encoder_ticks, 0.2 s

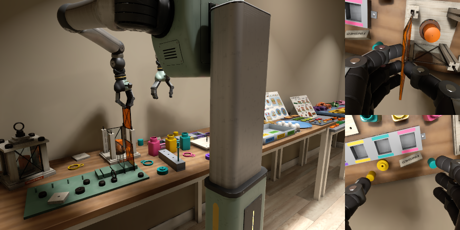R joints 112 38 -117 110 -72 12 86, 505 -197 328, 0 0 -100, 27 96 0, 84, tips 0 -51 145, 23 49 147, 0 51 147, -23 49 147. L joints 98 16 -108 86 -68 12 68, 561 26 282, -1 -13 -99, 6 99 -13, 0, tips 0 9 144, 23 -6 146, 0 -6 146, -23 -5 146. Torso joints 922. Base. Camera -416 543 426, 74 -65 -18, -66 -75 -2
3328,2475,720,3295,1228,2189,3025,84,0,-51,145,23,49,147,0,51,147,-23,49,147,3169,2229,819,3026,1278,2184,2819,0,0,9,144,23,-6,146,0,-6,146,-23,-5,146,922,0,0,2048

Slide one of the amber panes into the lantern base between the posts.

3328,2475,720,3295,1228,2190,3024,84,0,-52,145,23,49,147,0,51,147,-23,49,147,3151,2225,813,3017,1289,2171,2813,0,0,-19,127,23,9,139,0,9,138,-23,12,138,922,0,0,2048
